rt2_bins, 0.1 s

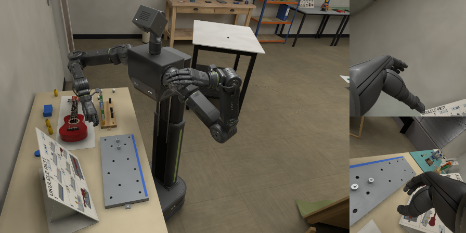R 393 -82 1022, 1 2 -100, 21 98 2, 32, tips 13 17 104, 20 61 105, 6 62 105, -9 34 55, -18 33 50. L 312 382 1432, 56 -64 -53, -66 4 -75, 81, tips 13 10 103, 18 -89 104, 3 -90 105, -11 -90 102, -24 -88 86. Base. Camera 900 891 1844, -62 -52 -58, -69 72 9

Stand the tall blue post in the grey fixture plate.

0 121 110 128 128 129 133 154 128 128 128 128 128 128 128 128 128 128 128 128 128 128 128 128 128 128 128 128 128 0 128 128 128 128 128 128 128 128 128 128 128 128 128 128 128 128 128 128
